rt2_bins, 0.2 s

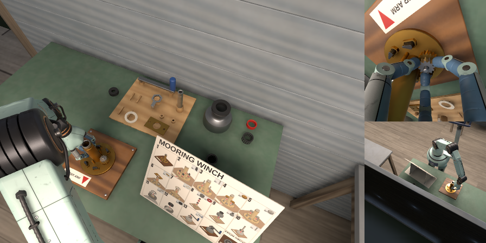R 306 420 72, 2 -19 -98, 87 49 -7, 24, tips 0 -18 147, 19 11 146, -16 9 147. Base. Camera 144 -37 867, 48 18 -86, 40 -92 4

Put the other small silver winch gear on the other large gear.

0 128 128 128 128 128 128 199 128 125 128 131 130 128 125 129 128 128 128 128
